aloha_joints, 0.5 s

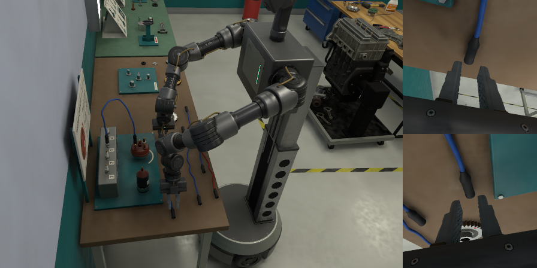R joints 77 -7 -128 63 -75 -1 -102, 508 -135 58, -1 -40 -91, 100 -3 0, 23. L joints 80 21 -127 77 -68 -14 -120, 523 348 56, 2 41 -91, -100 4 0, 23. Torso joints 894. Base. Camera 693 1225 1251, -21 -72 -66, -97 21 8
[1.390, 0.369, -2.223, 1.349, -1.195, -0.245, -2.099, 0.21, 1.352, -0.128, -2.234, 1.103, -1.314, -0.022, -1.787, 0.21, 0.894, 0.000, 0.000, 0.000]

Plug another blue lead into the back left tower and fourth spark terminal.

[1.328, 0.334, -2.237, 1.250, -1.144, -0.245, -2.138, 0.28, 1.283, -0.163, -2.277, 0.988, -1.270, -0.021, -1.832, 0.28, 0.894, 0.000, 0.000, 0.000]
